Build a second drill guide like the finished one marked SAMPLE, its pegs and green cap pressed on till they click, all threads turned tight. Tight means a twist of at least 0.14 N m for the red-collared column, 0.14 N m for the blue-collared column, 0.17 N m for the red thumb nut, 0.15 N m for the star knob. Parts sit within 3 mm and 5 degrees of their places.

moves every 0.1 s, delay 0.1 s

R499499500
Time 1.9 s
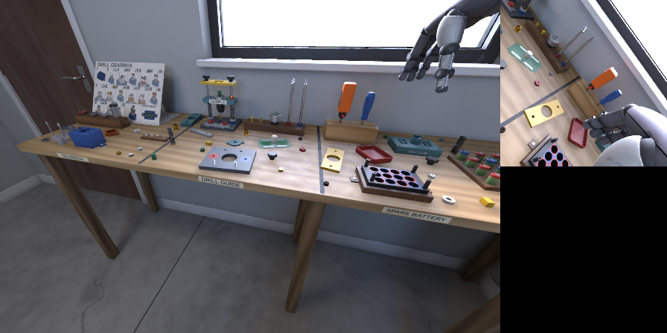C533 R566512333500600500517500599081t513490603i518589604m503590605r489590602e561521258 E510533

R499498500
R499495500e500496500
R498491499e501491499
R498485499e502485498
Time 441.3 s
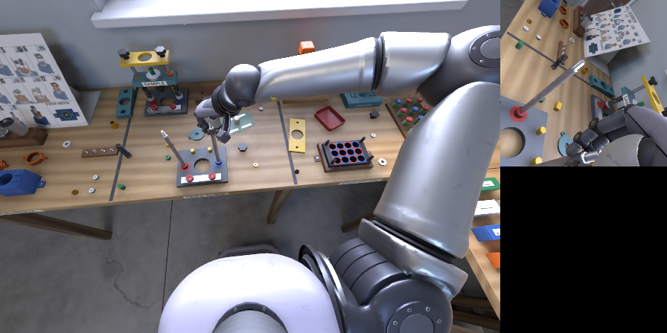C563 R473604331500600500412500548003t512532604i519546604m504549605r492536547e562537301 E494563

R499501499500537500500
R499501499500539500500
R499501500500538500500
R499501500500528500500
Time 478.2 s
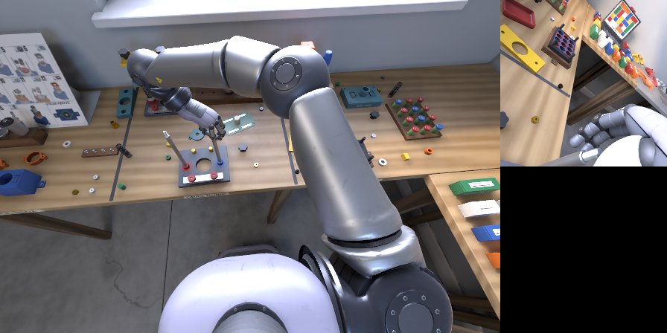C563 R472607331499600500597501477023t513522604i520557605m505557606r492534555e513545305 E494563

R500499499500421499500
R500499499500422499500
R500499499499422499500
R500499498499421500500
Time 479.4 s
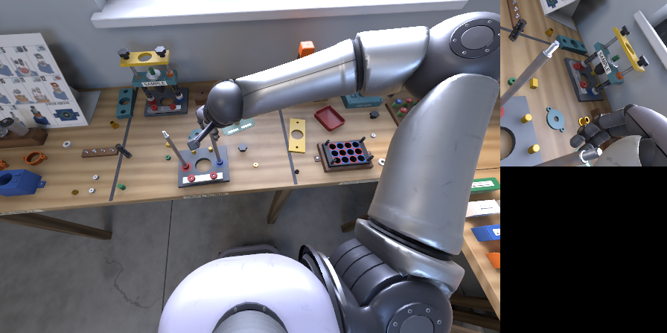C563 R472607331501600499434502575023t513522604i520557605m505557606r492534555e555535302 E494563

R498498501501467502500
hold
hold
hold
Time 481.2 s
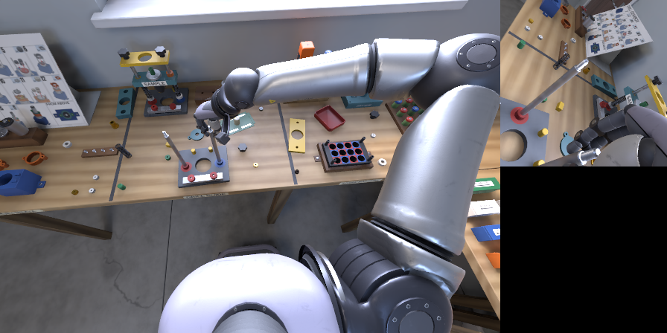C563 R472607331500600500411500546006t513529604i519549605m506547605r492534554e562541303 E494563

R500499499500532499500t501509497i500497499m499496498r500500498e485480495
R499499499500549499500t501510497i499495499m499495498r500500498e475479497
R498499500501561500500t501510497r500500498
R498499500502570500500i499494498r500500498
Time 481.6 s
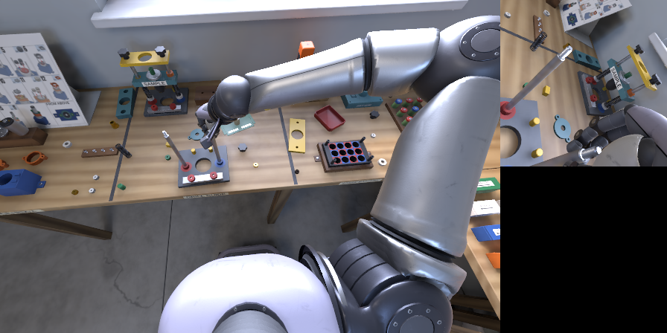C563 R472607331502600499433502574003t512532604i520550605m505546604r492534551e558536302 E494563

R498499501502576501500t502511496m500496498r500500498
R499499501502578501500t503513495i499493497m500495498r500500498
R499499501502579500500t503515495r500501498
R499499501502579500500t504515494
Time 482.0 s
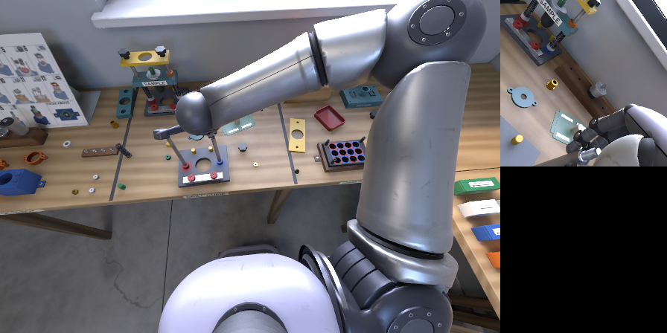C563 R472607331500600499507501600003t511531604i520548604m505545604r492534549e541530302 E494563

R500499501501580499500
R500500501501580500500t505516494r500501499
R500500501501579500500
R500500501500579500500
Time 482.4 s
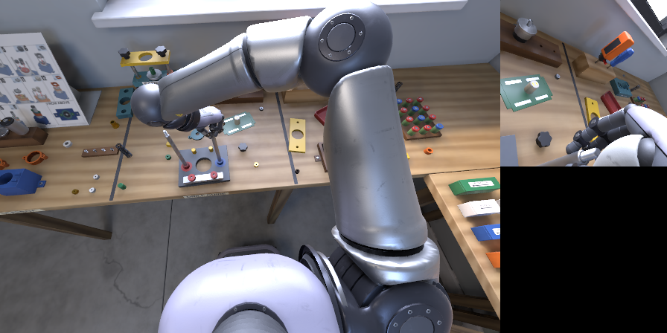C563 R472607331500600500581500559002t510531604i520547604m505544604r492535547e523532302 E494563

R500500501500579500500
R500500501500579500500
R501500501500579500500
R501500501500579500500t507516494i498494498r500501500
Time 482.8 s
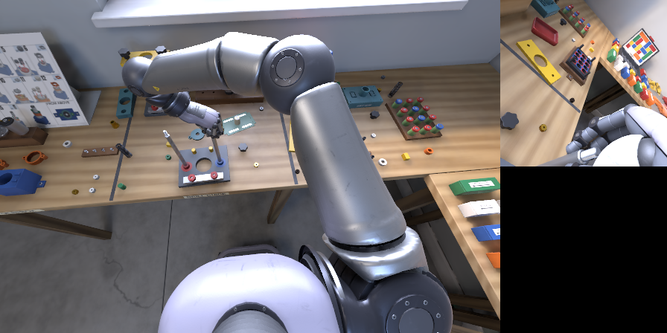C563 R472607331501600501597500478002t510531604i520548604m505545604r492536547e513541304 E494563

R501500501500580501500e515523514
R502500501500580501500
R502500501500580501500
R502500500499580501500e556508516
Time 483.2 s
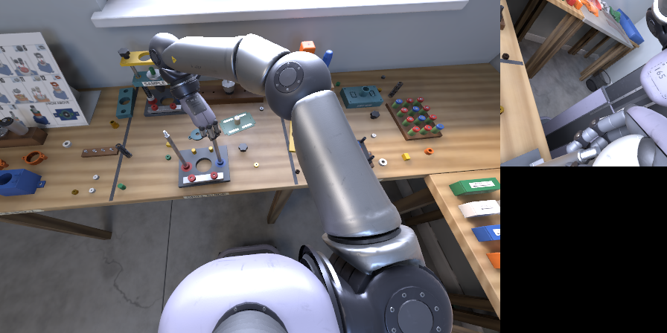C563 R472607331500600501547501412002t511531604i519549605m504544604r492536547e515549307 E494563

R502500500499580501500e571516516
R502500500499580501500e578515511
R502499500499580501500
R501499499500581502500
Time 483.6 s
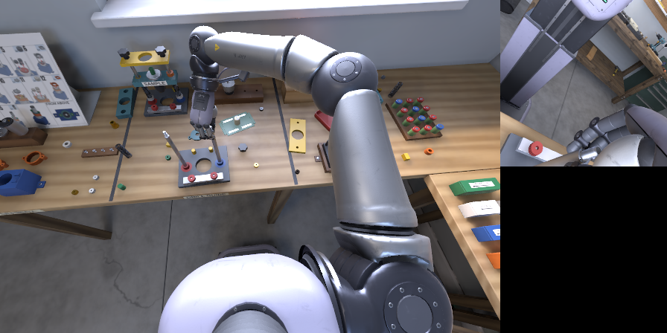C563 R472607331502600501474502403002t511532604i519549605m504544604r492536547e533552311 E494563

R501499499500579502500t507515494i498491497m500497499
R501499498500571503500
R500499498499559503500
R499499498499539503500
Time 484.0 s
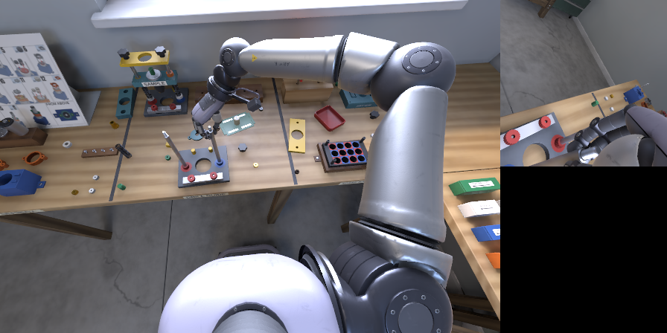C563 R472607331502600501407503463002t512532604i519550605m504544604r492536547e553546308 E494563

hold
R499499499
hold
hold
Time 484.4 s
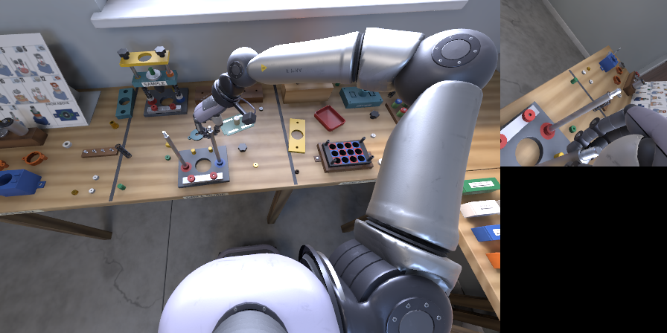C563 R472607331501600499401501487002t511532604i519549605m504545604r492536547e557540304 E494563

hold
Rt506511496i499493497m500497498
Rt502504499i500498499m500499499
Rt500499500i500501500m500501500
Rt500498500i499502500m500502500
Rt500497500i499503500m500503500
Rt501496500i500504500m500505500
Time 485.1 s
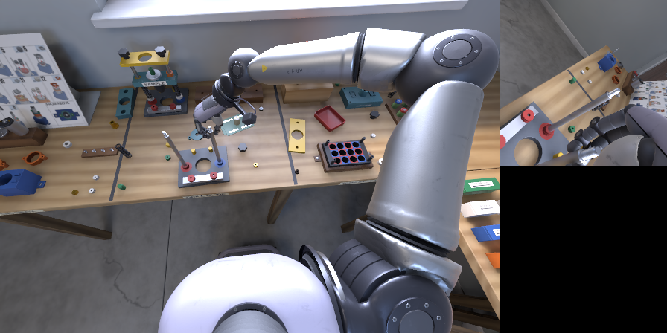C563 R472607331500600499401500488006t510530604i519551605m504546604r492536547e557540304 E494563

Rt501493500i500508500m500511500r500499504
Ri501505501m501509501
Rt501495501r500499504
Rr500499504
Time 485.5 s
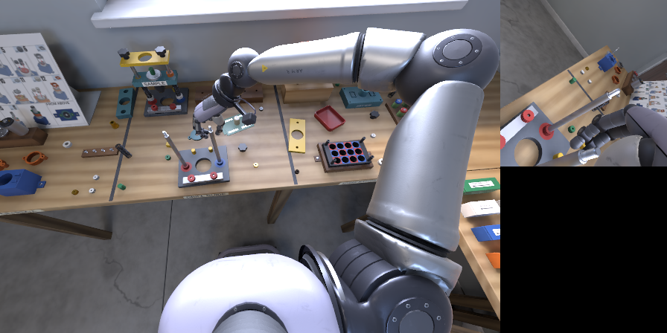C563 R472607331500600500401500488020t511524604i519557605m504555605r492536550e557540304 E494563

R499499499500498500500r500499504
R499500499500487500500t501500500
R499500499500473499500r500499502
R499500499500456499500
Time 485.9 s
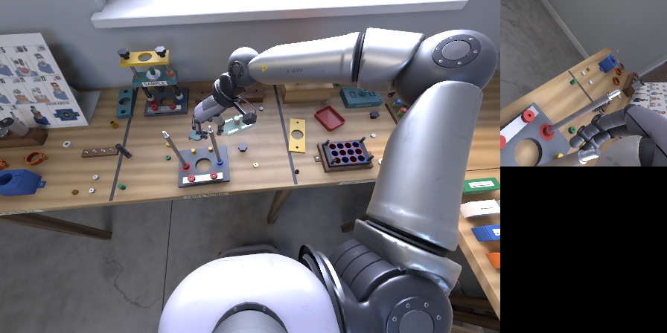C563 R472607331500600500401500485023t512521605i520558606m505557605r492534554e557541305 E494563

R499500500500442500500
R499500500500434500500
R499499499499430501500
R499499498499428500500
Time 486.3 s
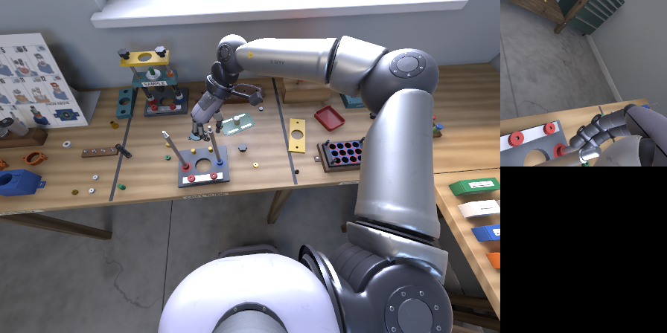C563 R472607331501600500424501435023t513522605i520558606m505557605r492534555e549550310 E494563

R499499498499428500500
R500499498499428500500
R500499498499428500500
R500499498499428499500e450497489
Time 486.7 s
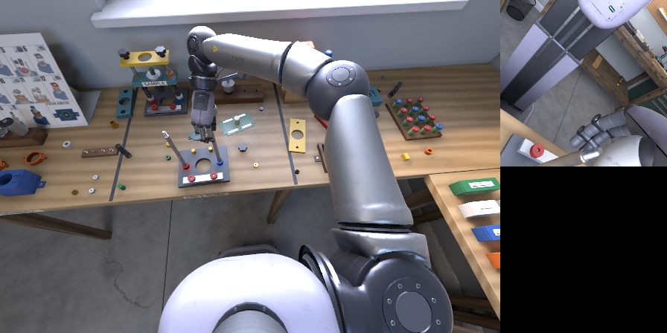C563 R472607331500600501492501400023t513522605i520558606m505557605r492534555e530556312 E494563

R499499498500428499500e457484485
R499498498500428499500e466473483
R500498499500428499500e477469484
R501498499500427499500e486463483
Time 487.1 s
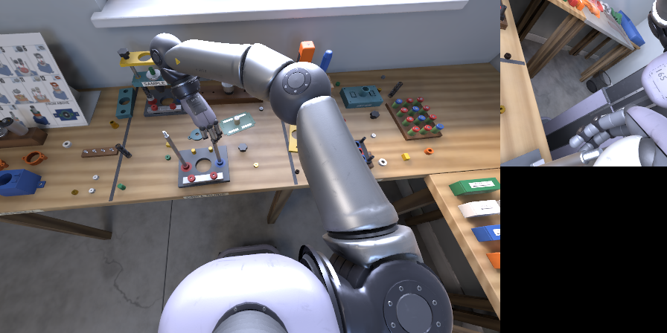C563 R472607331500600500557501418023t513522605i520558606m505557605r492534555e516553308 E494563

R501499499499429499500
R501499499499436499500
R501499499499447499500
R500499499500465500500
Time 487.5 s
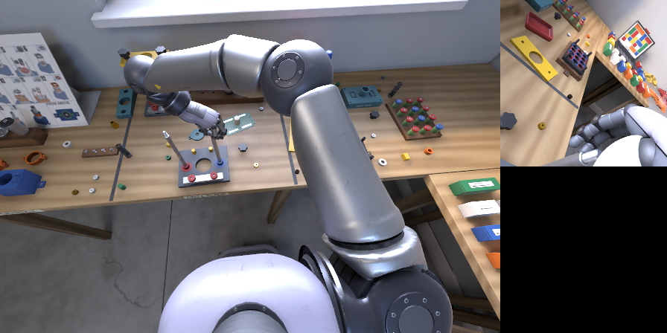C563 R472607331500600500600500491023t513522605i520558606m505557605r492534555e513542304 E494563

hold
R499499499500493500500
hold
hold
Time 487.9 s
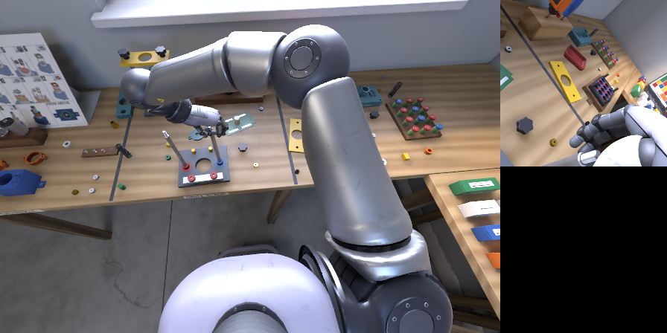C563 R472607331500600500598500521023t513522605i520558606m505557605r492534555e515539303 E494563

hold
hold
hold
R501500500
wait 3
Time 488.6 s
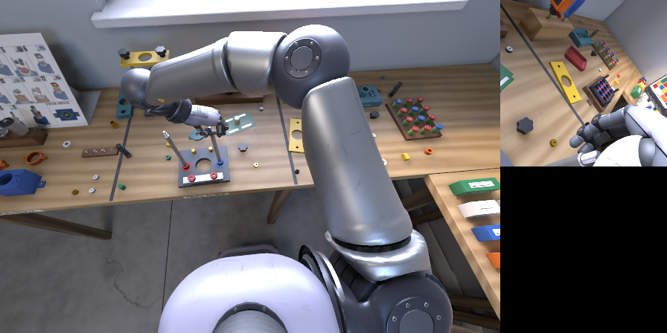C563 R472607331501600500598499521023t513522605i520558606m505557605r492534555e516539303 E494563

R500500499
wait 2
Rt500505500i500493500m500495500
hold
Rt500505500i500493499m500495500
Rt500505500i500494499m500495500
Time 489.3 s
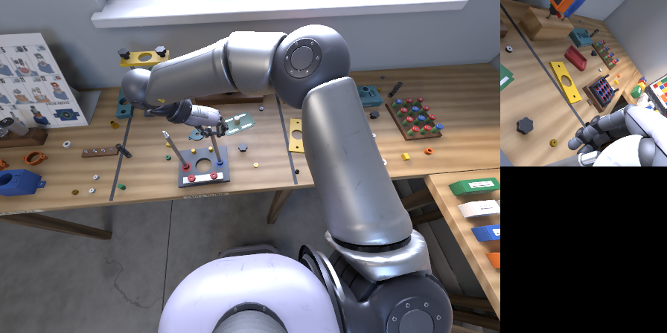C563 R472607331501600500598500521016t513525605i520553606m505554605r492534555e516539303 E494563

Rt500505500m500495500
Rt500502500i500499500m500499500
Rt500506497i499498499m500499498r500500499
Rt501512495i499496498m500497497r500500498
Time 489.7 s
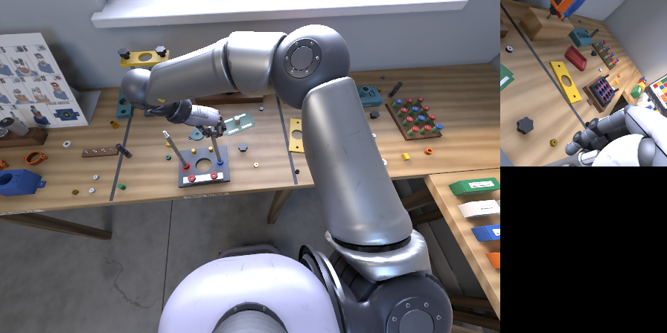C563 R472607331500600500598500521008t513528605i520548605m505549605r492534555e516539303 E494563

Rt502516494i499494498m500494497r500500497
Ri499495498
R501499499500506500500i499494498r500500498
R501498499500518500500t501515495m499495498r500500498
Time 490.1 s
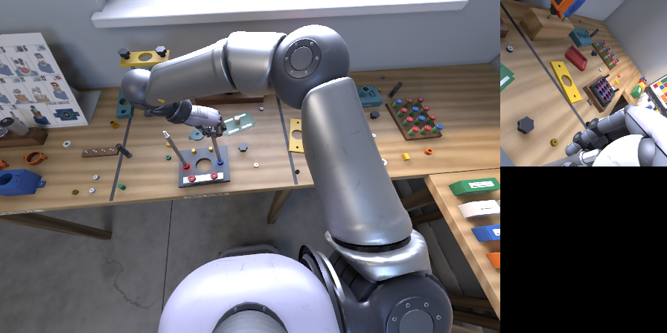C563 R472607331501600500598499521005t513530604i520546604m506548604r492534553e516539303 E494563

R500498499500533500500r500500498
R500498499500547500500r500500498
R501498499500557500500r500500498
R501498499500562500500t503515495i498494498m500493498r500500498
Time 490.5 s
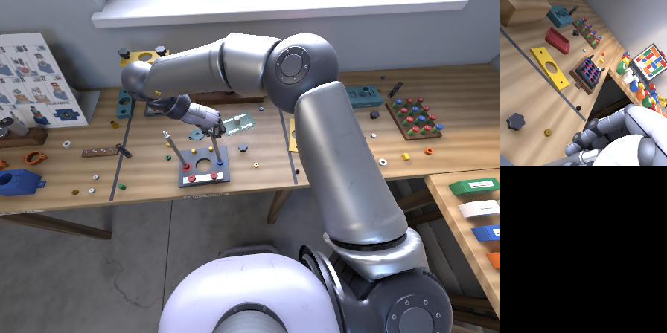C563 R472607331500600500600500493004t511531604i520546604m505548604r492534550e513542304 E494563

R501499499500564500500
R501499498500565500500t507515495m500492497r500501499
R500499498500565500500
R500499498500565499500m499491495r500501499
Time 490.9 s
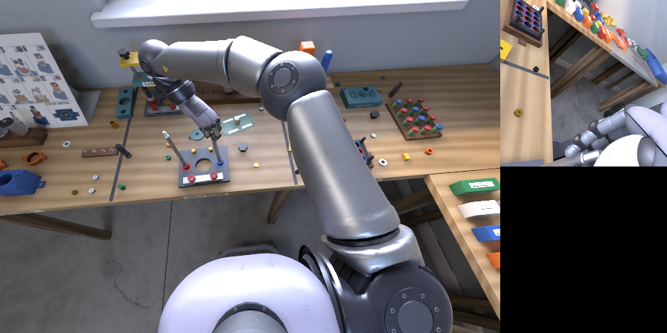C563 R472607331500600500573500431002t508532604i519544604m505549605r492534548e513548306 E494563

R499499497500562499500t510515495i499498499m499490495r500501499
R499498497500558500500e542505512
R498498497500553500500t506515494i500499500m500487494r500501499e548510511
R497498498500550500500t500513495e551514509
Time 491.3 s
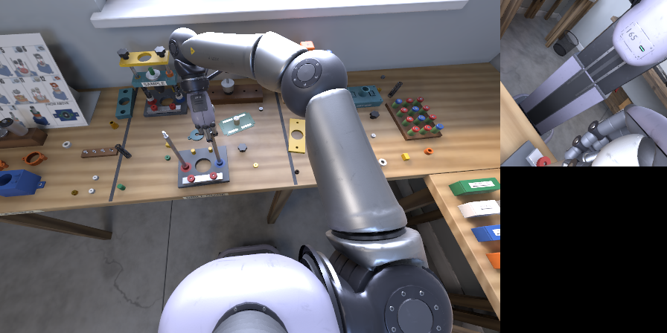C563 R472607331501600500513500401000t515533604i518541603m504550605r492535547e522549309 E494563

R497498499500549500500t498511495i500496498e550512506
R497498500500549501500e550507502
R497498500501549501500
R497498501501549501500
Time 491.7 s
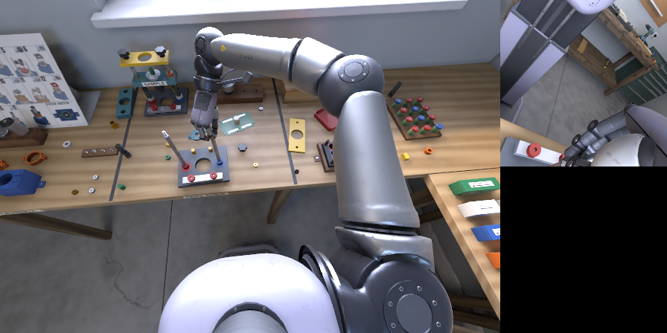C563 R472607331501600499459500409000t516533604i519542603m506549605r492536547e538553312 E494563

R497498501501549500500
R497499501501549501500
R498499501501549501500
R498499501501549501500t499514495i499498500
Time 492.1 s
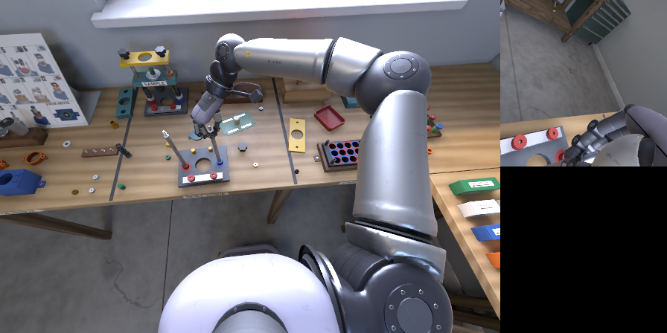C563 R472607331501600499418501442000t515532604i519540603m506549605r492536547e551550310 E494563

R498498502501541501500
R498498502501526501500
Ri499500500m498486493
hold
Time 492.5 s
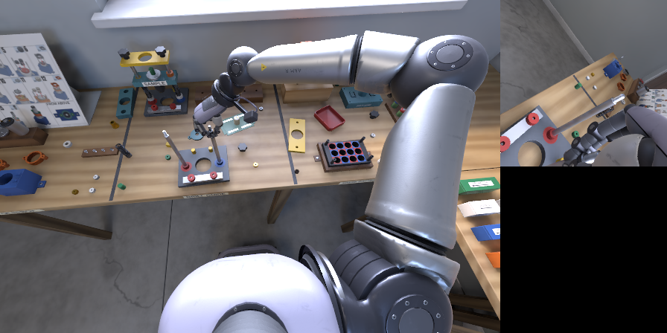C563 R472607331500600499401500485000t513532604i518539603m506550606r492536547e557542306 E494563

Rt501513495i500501500
hold
hold
R498499502t500507498m502493497
Rt499500500m500501500
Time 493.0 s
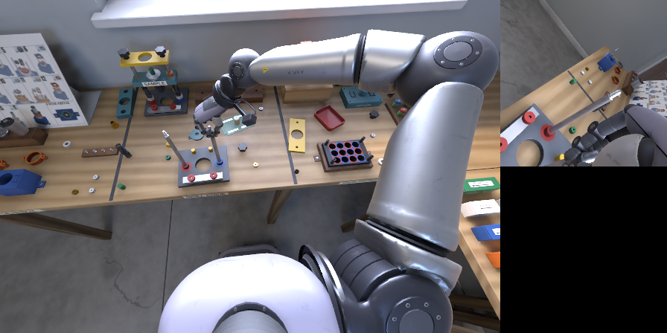C563 R472607331500600499401500489000t513532604i519540603m503549605r492536547e558541305 E494563

Rt500498500i500501500m500502500
Rt500497500i500503501m499503500
Rt500497500i500505501m499503500
Rt500492500i500513501m500508500r500499502
Rt500488500i501523502m501512500r500499504
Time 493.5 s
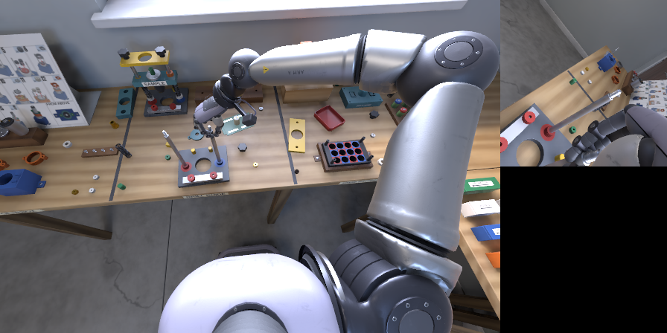C563 R472607331500600499401500489006t513529604i518541603m502552605r492536547e558541305 E494563

Ri501526502m502508500r500499504
Rt500493500m503504500r500499505
Ri501503500m502501500r500499505
Ri500497500
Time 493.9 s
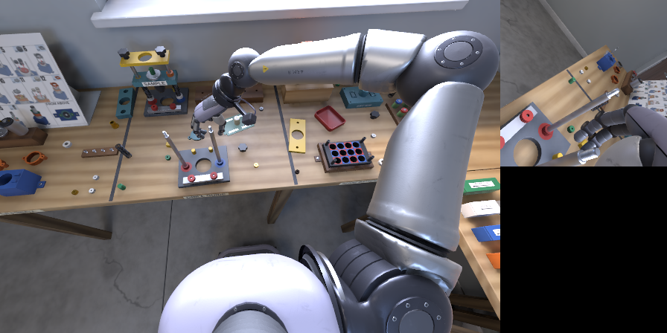C563 R472607331500600500401500489034t512518604i519567605m504562605r492534552e558541304 E494563

Ri500495500
hold
Rr500500501
R499500499500493500500
R499500499500481499500
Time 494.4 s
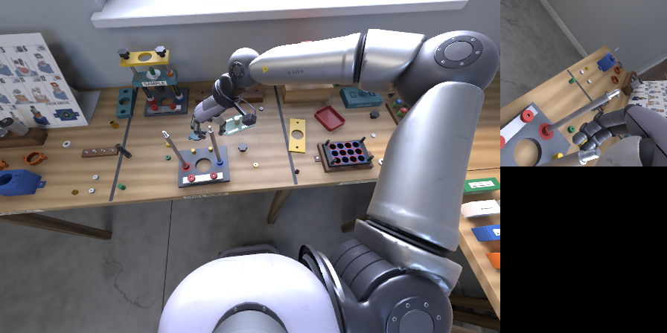C563 R472607331500600500401500488033t512517604i520562605m505562606r492534555e558541304 E494563

R499500500500466499500
R499499500500450499500
R499499500498440499500
R498499500496434497500
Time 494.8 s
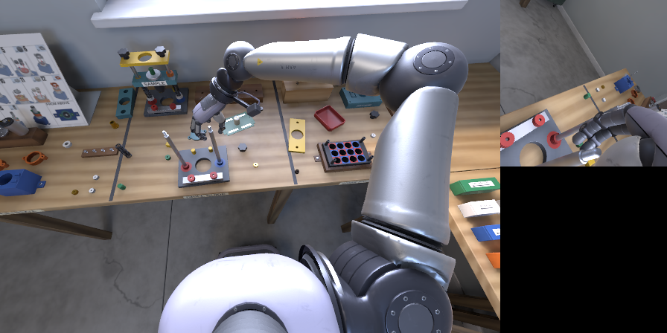C563 R472607331501600500409501459033t512517604i520562605m505562606r492534556e554547308 E494563

R497499499494432493500
R496500498493431489500
R496500497494434485500
R496500496496438483500
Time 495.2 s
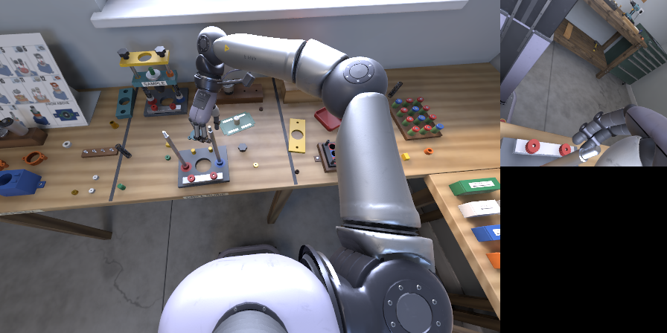C563 R472607331508600498459502409033t512517604i520562605m505562606r492534556e534555312 E494563

R497500495500440482500e427496479
R498501495503439482500e438483473
R499501495507437482500
R500503495509435484500
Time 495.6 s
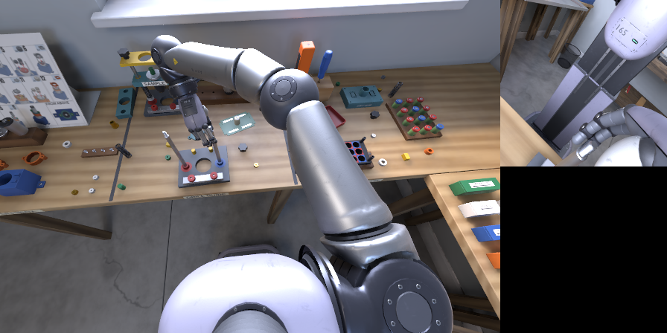C563 R472608331524597507526501403033t512517604i520562605m505562606r492534556e511555307 E494563

R502506495510433487500
R503508496510432491500
R504509497509432494500
R505510497506432497500
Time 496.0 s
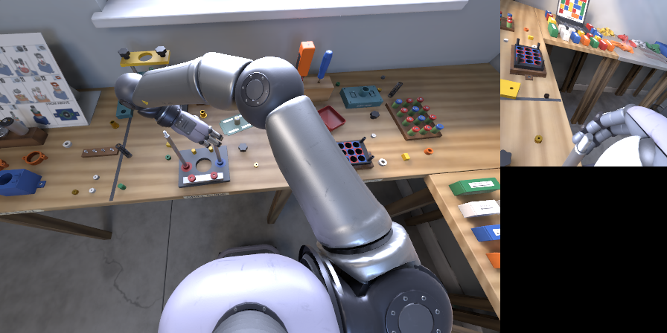C563 R472609331523590536584501445033t512517604i520562605m505562606r492534556e505545301 E494563

R505512498503431499500
R505513498501431500500
R505515499500431500500
R505516500500432500500
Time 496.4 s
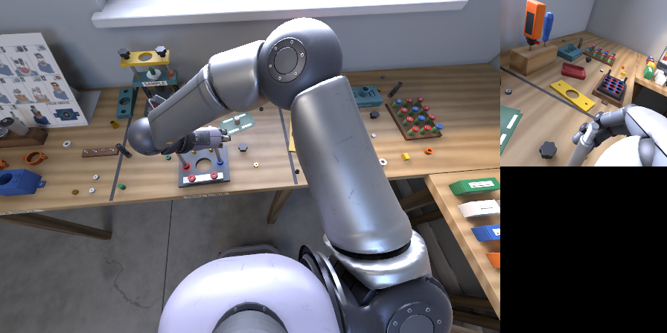C563 R472613331492588548599500517033t512517604i520562605m505562606r492534556e513534300 E494563

R504518500500433499500
R503521500499433499500
R502524500499434499500
R501528501499437500500
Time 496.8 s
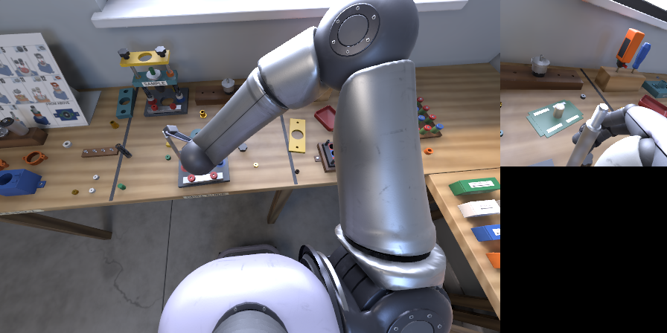C563 R473619332462588530561499579033t512517604i520562605m505562606r492534556e527529301 E494563

R501534501499443500500
R501544500500457500500
R501552500500473500500
R501553500500486500500
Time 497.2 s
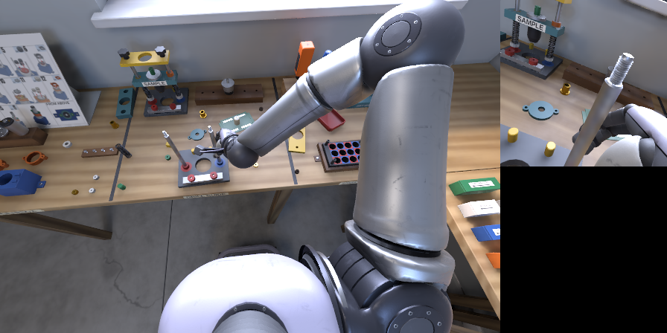C563 R472629331452588501502500600033t512517604i520562605m505562606r492534556e542535305 E494563

R500546500
R500531499
hold
hold
